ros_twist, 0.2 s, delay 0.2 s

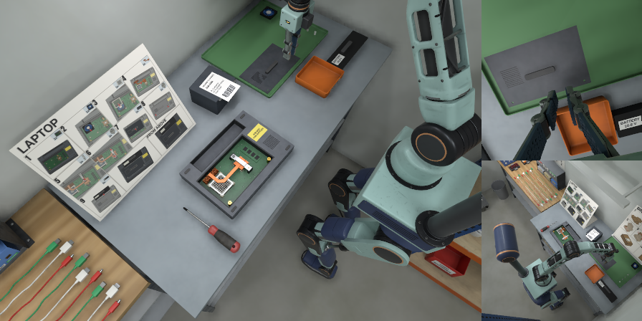R 544 -188 84, 0 -1 -100, -5 -100 1, 18. Base. Camera 179 574 884, 27 -36 -89, -79 -61 0

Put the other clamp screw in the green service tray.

twist: {linear: {x: -0.041, y: 0.234, z: -0.001}, angular: {x: 0.00, y: 0.00, z: 0.00}}
gripper: {position: 0.018}
cmd_vel: {linear: {x: 0.000, y: 0.000}, angular: {z: 0.00}}
